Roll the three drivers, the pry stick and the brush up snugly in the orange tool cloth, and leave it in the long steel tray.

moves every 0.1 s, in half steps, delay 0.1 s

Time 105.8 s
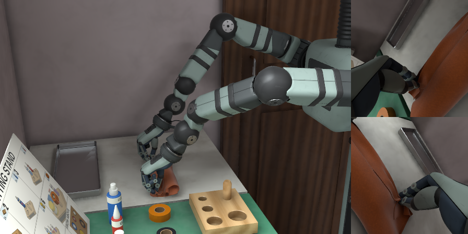C521 R478655564500600500405499470000t513532606i521542605m506541607r492536547e542553595 L483655520500600500600500502000t512468605i519461604m507460606r492464547e558571488

R497496500t499457498i499544499m501545499r500498506 L500502497t501517500i501477501m499478500r500500506
R499482498i499532497m498532497r500499506 L499476498t500520500i500479498m499481500r500501505
R499464498i498519495m498517496 L502448499t500518500i500487498m499490500
R502452499500500500500 L502426499t500509500i500496500m500497500e506464492
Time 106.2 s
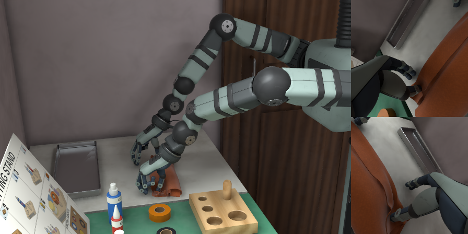C521 R477654564500600500405500470077t512493604i520581607m506585606r492534554e543551595 L482653520500600500600500502034t513484604i520437605m505437605r492466555e559568488

R502446499 L502420499t500501500
R504448502 L500420500t500496500
R509454508500502500500 L500422497i500501500
R528466524500510500500 L512426490
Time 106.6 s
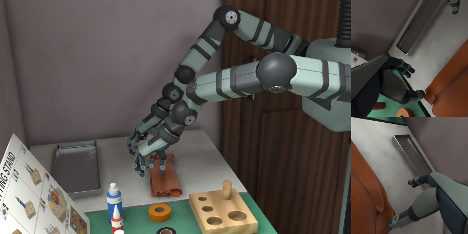C521 R477643564500600500405500470081t512490603i520585605m506589605r492534555e546544597 L482637520500600500600500502038t513487604i520436606m506436605r492466555e561559486

R546480537500520500500 L532430479
R560492547500524500500 L564444458
R568498550500526500500 L591458437
R569500552500526500500 L606466427e563462398
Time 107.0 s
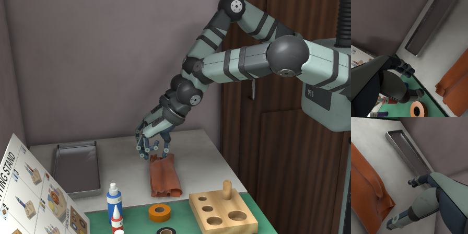C521 R486640572500600500401500483081t512490603i520586605m506589605r492534555e551536601 L490624514500600500600500502036t513485604i520436606m506436605r492466555e569548474

R569502552500526500500 L610468426e572472399
R569504555500526500500e515482521 L609468428
R567504556500526500500 L609468428
R561502551500524500500 L607470429
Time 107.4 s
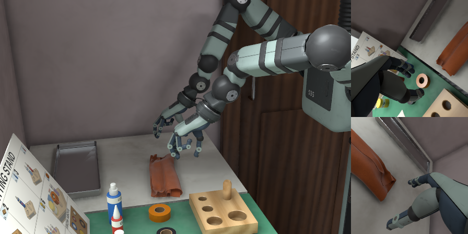C521 R500640583499600500400499502081t512490603i520586605m506589605r492534555e555531605 L512617498499600500600501502036t513485604i520436606m506436605r492466555e586542454

R554502543502522499500 L601472434
R542502532502516499500 L580478446
R529500523500510500500 L556486461
R516500513500506500500 L529492481
